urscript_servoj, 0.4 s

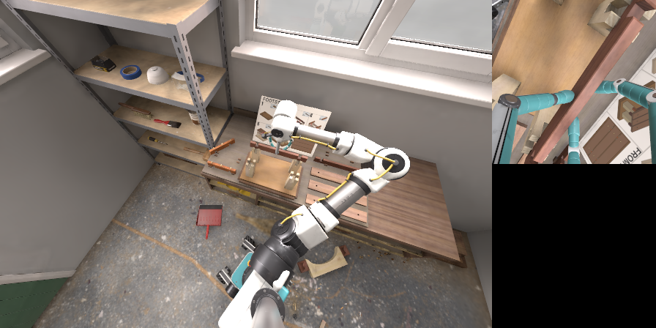R joints 47 121 -29 126 112 -90 85, 336 -556 205, -1 -10 -99, 38 -92 9, 34, tips 0 -6 199, 27 17 199, -28 16 199. Torso joints 243. Base. Head -50 60. Camera 145 -55 950, 32 -38 -87, -77 -64 0
servoj([0.8238, 2.1148, -0.5054, 2.1933, 1.9539, -1.5646, 1.4864])
rq_move(206)
set_thumb([0.000, -0.006, 0.199])
set_index([0.027, 0.017, 0.199])
set_middle([-0.028, 0.016, 0.199])
set_torso([0.243])
set_base([0.000, 0.000, 0.0000])
set_head([-0.8722, 1.0466])

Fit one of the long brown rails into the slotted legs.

servoj([0.8283, 2.1133, -0.5844, 2.2292, 1.9059, -1.4968, 1.4986])
rq_move(211)
set_thumb([0.000, 0.011, 0.192])
set_index([0.025, 0.005, 0.198])
set_middle([-0.027, 0.003, 0.197])
set_base([0.000, 0.000, -0.0001])
